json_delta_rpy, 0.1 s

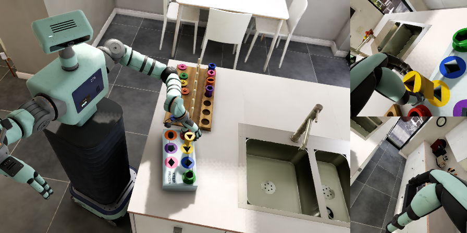R 314 -467 502, 0 0 -100, 100 0 0, 81, tips 13 -10 103, 18 89 104, 3 90 105. L 537 110 158, 0 0 -100, -99 -17 0, 42, tips 13 -11 105, 20 -65 105, 6 -66 105. Base. Camera 728 -578 1160, -24 59 -77, 89 45 8

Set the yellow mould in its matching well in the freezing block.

{"right": {"position": {"x": 0.0, "y": 0.4, "z": 0.1}}, "left": {"position": {"x": 0.3, "y": -1.0, "z": -5.7}, "grip": 0.34}}
